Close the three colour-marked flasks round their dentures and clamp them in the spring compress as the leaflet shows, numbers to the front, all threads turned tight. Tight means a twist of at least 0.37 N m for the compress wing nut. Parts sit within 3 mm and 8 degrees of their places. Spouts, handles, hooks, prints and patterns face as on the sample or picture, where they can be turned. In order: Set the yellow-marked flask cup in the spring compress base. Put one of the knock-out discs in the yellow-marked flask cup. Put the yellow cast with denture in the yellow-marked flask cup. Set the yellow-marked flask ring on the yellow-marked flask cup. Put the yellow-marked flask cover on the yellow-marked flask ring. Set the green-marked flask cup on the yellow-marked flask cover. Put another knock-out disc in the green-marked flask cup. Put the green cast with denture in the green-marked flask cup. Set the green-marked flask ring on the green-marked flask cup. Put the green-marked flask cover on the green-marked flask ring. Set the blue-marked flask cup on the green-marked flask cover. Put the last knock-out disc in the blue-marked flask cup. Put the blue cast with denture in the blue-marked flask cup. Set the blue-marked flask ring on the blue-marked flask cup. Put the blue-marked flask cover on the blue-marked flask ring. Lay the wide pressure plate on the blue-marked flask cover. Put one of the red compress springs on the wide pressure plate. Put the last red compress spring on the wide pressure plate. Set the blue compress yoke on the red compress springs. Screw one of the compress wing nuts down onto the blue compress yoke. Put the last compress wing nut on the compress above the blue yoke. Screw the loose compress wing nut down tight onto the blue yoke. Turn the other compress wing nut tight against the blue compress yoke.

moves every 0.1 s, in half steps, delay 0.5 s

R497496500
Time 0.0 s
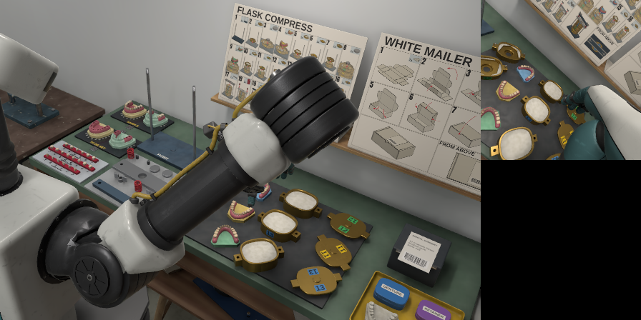C536 R517660453500600500544500590096t515488623i521606624m504606625r487607622l472604602e517561368

hold
Ri501500500r500489501l500498501
Ri502500500m501500500r500458494l502476507
Ri502500500m502500500r502437467l506446496
Rm502500500r503450448l507439468
Rr502477457l505462455
Rl501489465
Rl500500486
Rr500500498l500502495
R497492500r500500498l500501497
R497480500r500500498e502488496
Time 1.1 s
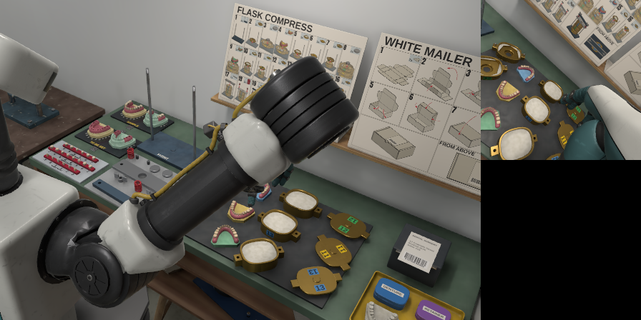C536 R517660453500600500544500590096t515488623i523605624m506606625r489543591l477549597e517561368

R496464498r500500498l501500499e502470496
R497446500l501500499e499452496
R496438498e495446494
R497440500r500501499e493448495
R496448501e500454497
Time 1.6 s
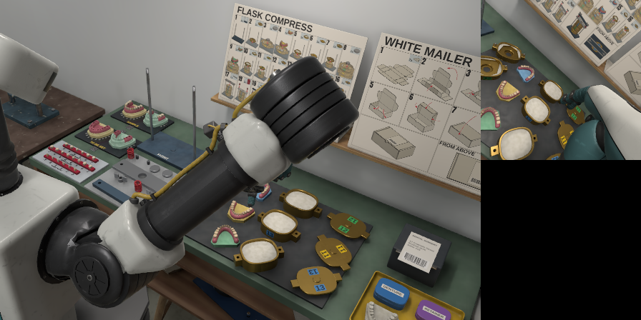C536 R517660453500600500544500590096t515488623i523606624m506606625r490539569l478539561e517561368

R497452503r500501499e503456500
R497454500e506458501
R497450500e503454497
R497452500e504456499
R497454503e504458499
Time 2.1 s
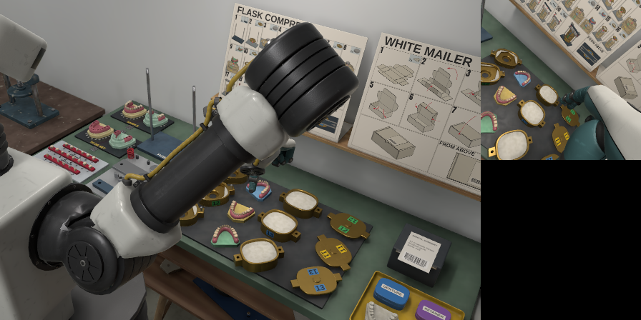C536 R517648452500600500544500590096t515488623i523606624m506606625r490539567l479539560e515550367

R497458503e506462501
R498466501e511468501
R497480500e514482501
hold
hold
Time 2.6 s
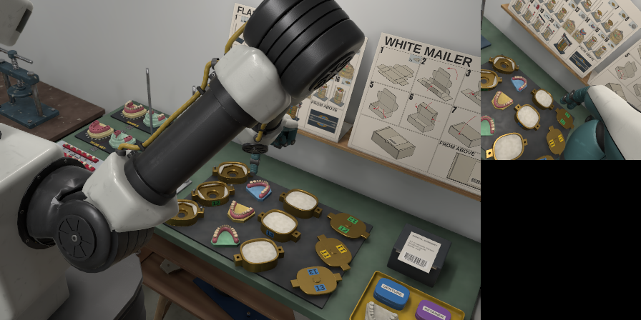C536 R517637452500600500544500590096t515488623i523606624m506606625r490540567l479539560e514538367

hold
hold
hold
B501501501
B502506503
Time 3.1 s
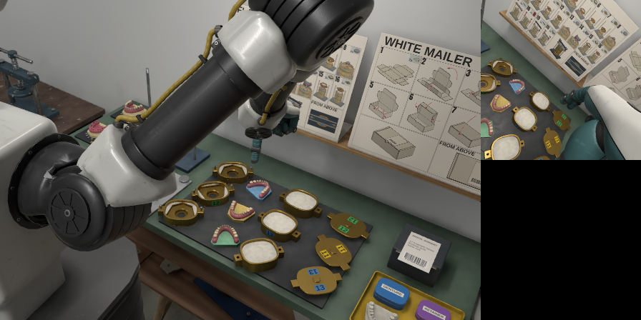C536 R517631453500600500544500590096t515488623i523606624m506606625r490540567l479539560e515531369

B505513506
B509522510
B513530513
B515537516
B517544520
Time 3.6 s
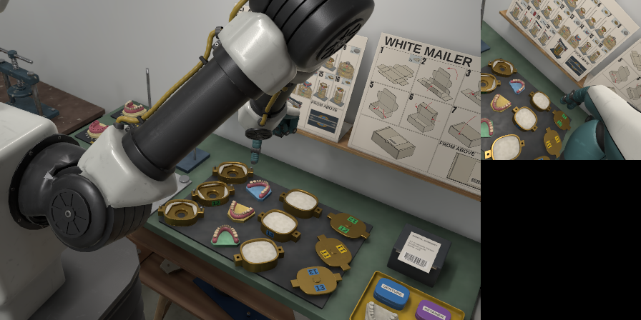C536 R517631453500600500544500590096t515488623i523606624m506606625r490540567l479539560e515531369

B520550523
B522555525
B523559527
B524564529
B526567530
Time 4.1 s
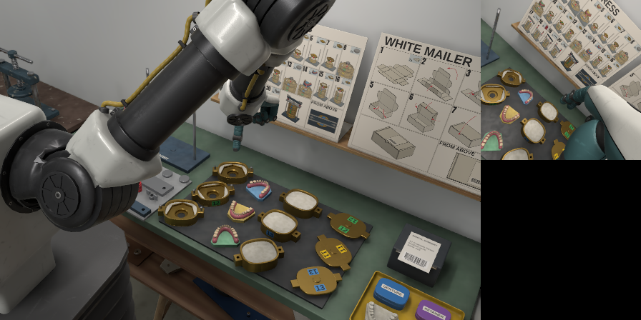C536 R505631465500600500540500592096t515488623i523606624m506606625r490540567l479539560e506530383

B527569531
B527570532
B527571532
B527570532
B527569532
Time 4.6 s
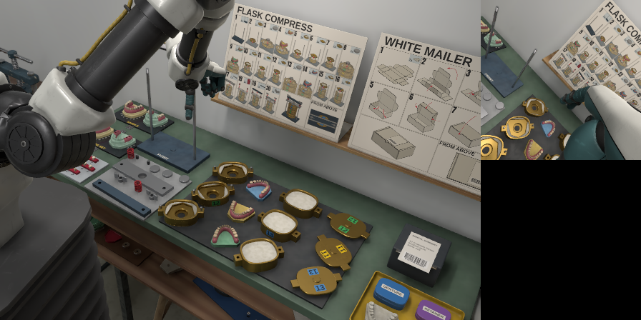C536 R476631496500600500532500595096t515488623i523606624m506606625r490540567l479539560e484531412

B525565530
B524563528
B523558526
B521554525
B519548522
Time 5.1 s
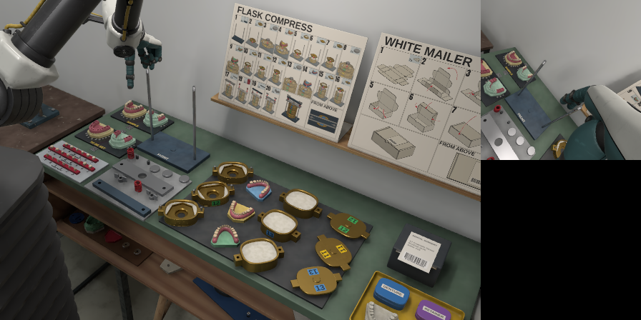C536 R434631529500600500521500598096t515488623i523606624m506606625r490540567l479539560e453531447

B516542519
B514535516
B511528513
B508520509
B505511505
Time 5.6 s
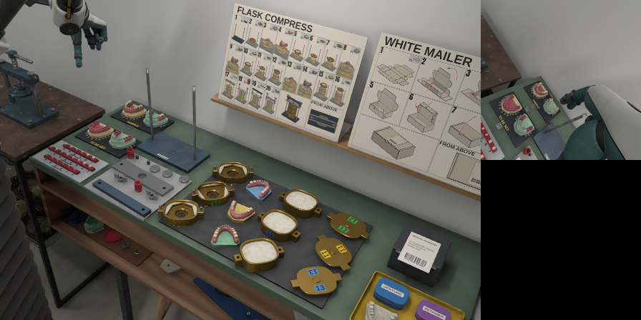C536 R395631554500600500511500599096t515488623i523606624m506606625r490540567l479539560e423531474

hold
hold
hold
hold
hold
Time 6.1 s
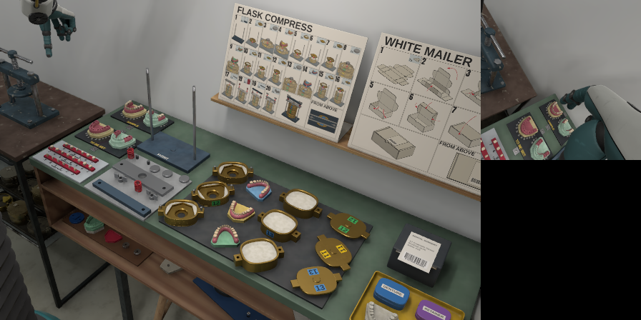C536 R373631566500600500506500600096t515488623i523606624m506606625r490540567l479539560e405531487

hold
R496498501
R504498501501504502500
R513500502502510506500
R521500506502516508500
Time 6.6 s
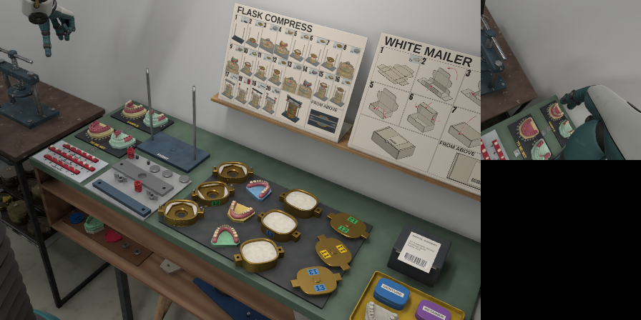C536 R373631566499600500505500600096t515488623i523606624m506606625r490540567l479539560e404531488

R530502510503524510500
R539504511503530512500
R547510511504538513500
R557514510505544517500
R567520507504550520500
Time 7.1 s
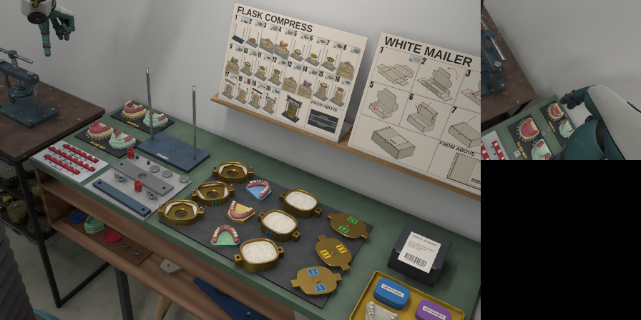C536 R373631567499600500508500600096t515488623i523606624m506606625r490540567l479539560e405532488

R578528502504554522500
R587536497502560522500
R592544487500566523500
R596554478499570523500
R599564467497572524500
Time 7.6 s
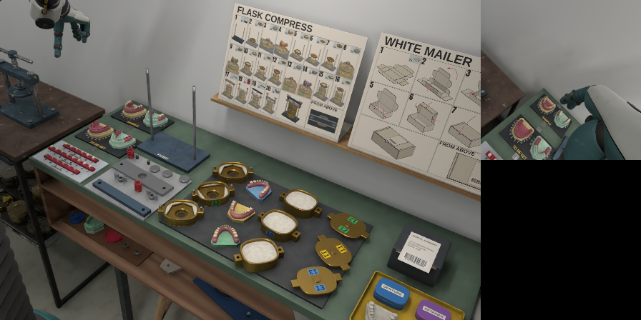C536 R383634570489599505533499594096t515488623i523606624m506606625r490540567l479539560e413539486

R599576454494576523500
R597586440490578524500
R591594425488580522500
R585596414487580519500
R581594405485576513500
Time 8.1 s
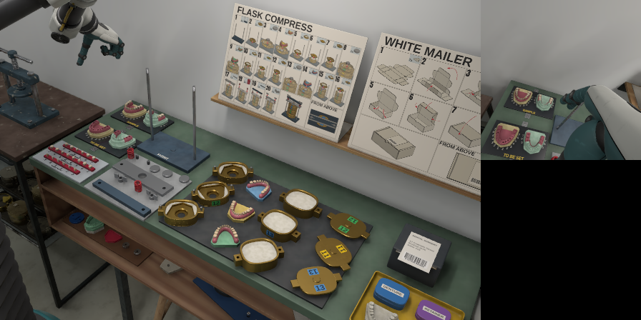C536 R403643569475595516573508568096t515488623i523606624m506606625r490540567l479539560e426555479

R577588400483572507500
R572580397482568501500
R563572396480564496500
R552566393479560492500e492586450
R541560392476556490500e486586452
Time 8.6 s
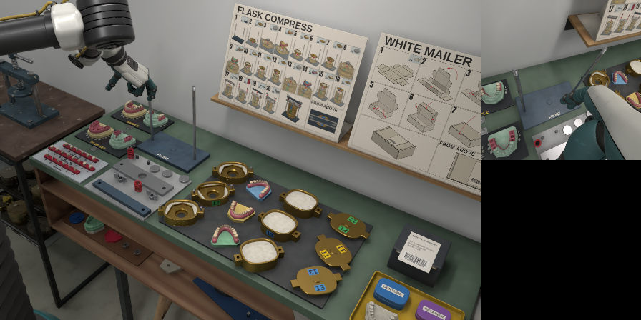C536 R426663555470591527595528511096t515488623i523606624m506606625r490540567l479539560e436578468

R529556393477552492500e481584456
R518552399477546492500e477576459
R508546406477542494500
R500540415477536494500
R494534423478532496500
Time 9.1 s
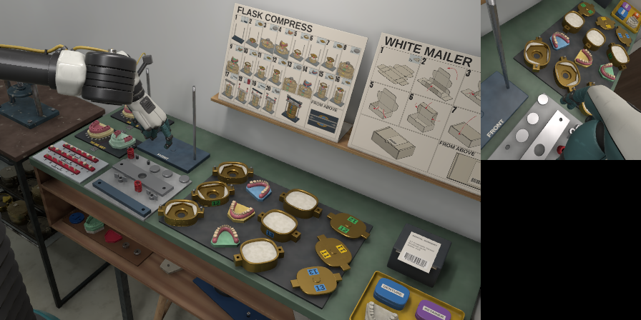C536 R443683532484595527586527456096t515488623i523606624m506606625r490540567l479539560e437601455

R490528432480526496500
R489522447484522496500
R488516460489516497500
R492510471491512498500
R494504481
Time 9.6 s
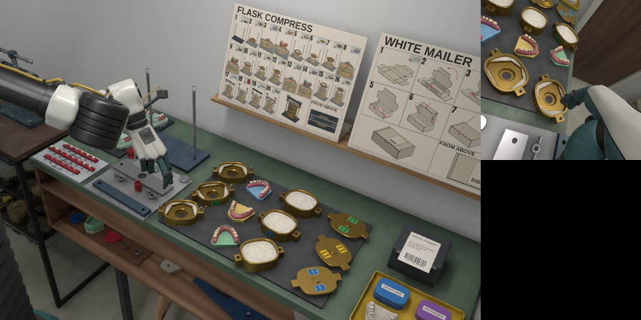C536 R448696508496599513564512424096t515488623i523606624m506606625r490540567l479539560e432618445

hold
hold
hold
hold
hold
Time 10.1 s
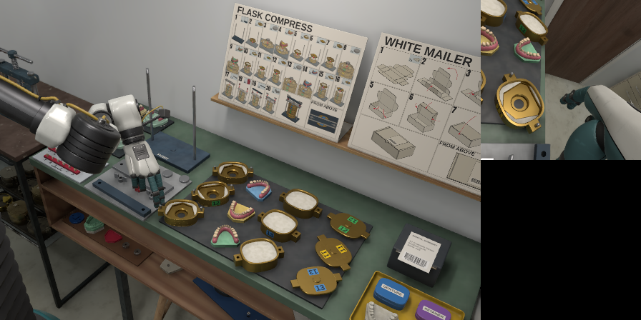C536 R446702495500600501550501413096t515488623i523606624m506606625r490540567l479539560e428627441

R497496503
R497494503
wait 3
R519500501500512500500t500504501i500496501m500495500
R542504500498524501500t500511503i500492503m500494501r500500499l500500499
R573510501500538500500t500503501i501497501m500496500l500499500
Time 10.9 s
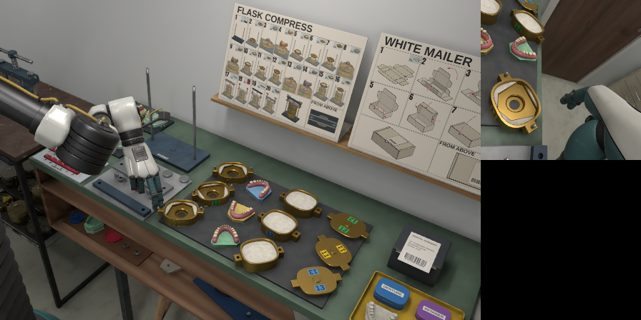C536 R446702494500600500549500413096t515488623i523606624m506606625r490540567l479539560e428627440

R586512502500544500500
R584510502499542498500i500502499
R563508502499534498500
R535504500l500501500
R512498499500508500500
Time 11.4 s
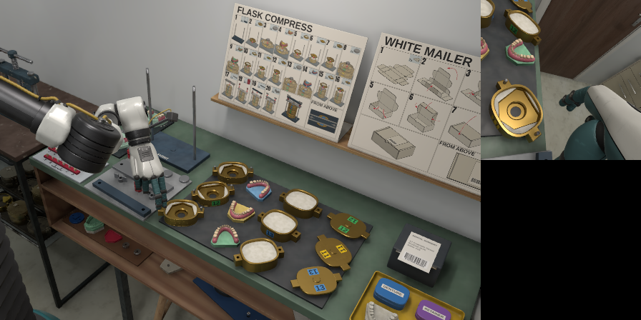C536 R451703494500600500541500409092t515494625i523600626m506601626r490540566l479539559e428627442

hold
hold
R498496501
hold
R498506501499498498500
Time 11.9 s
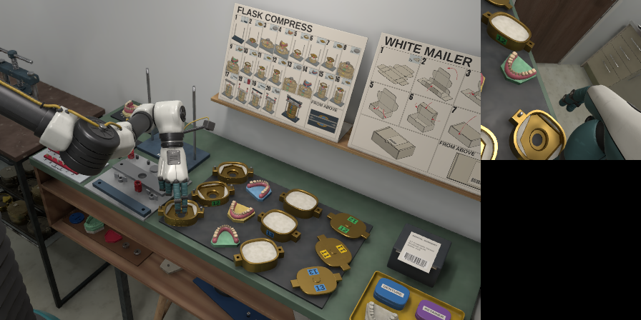C536 R466706494500600500515500401095t515492624i524602625m506601625r490540566l479539560e424635451

R496520501
R496538501
R498550501
R498550501
R496540501
R496522501t500505500i500494500m500495500
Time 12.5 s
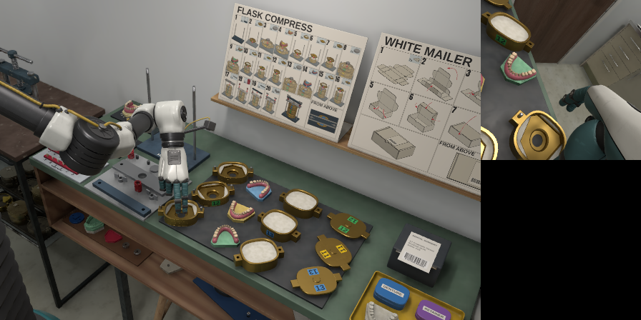C536 R466706494500600500515500401095t515492624i523602625m506601625r490540566l478539560e424636451

R498510499
Rt500504500i500495500m500495500
Rt500504500i500501500m500495500
Rt500505500m500495500
Rt499500500m500495500
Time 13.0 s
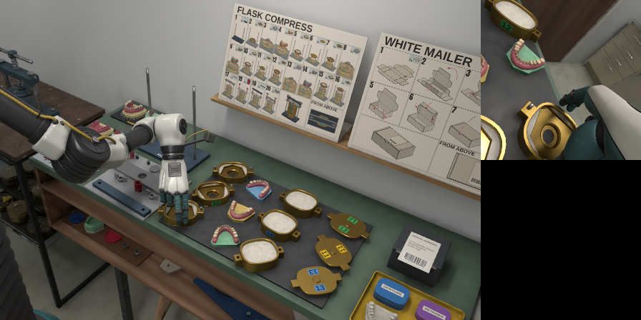C536 R466716494500600500516500401095t515492624i523602625m506601625r490540566l478539560e417646456

Rt500508501i500494501
Rt501527500i499484501m500487499r500500498l501500498
Rt502545496i499477501m500480498r500500497
Rt503549493i499476500m500477496r500500497l501500497
Rt503549492i499475500m500476496r500500497
R498496499r500500497l501500498
Rr500500497l500500498
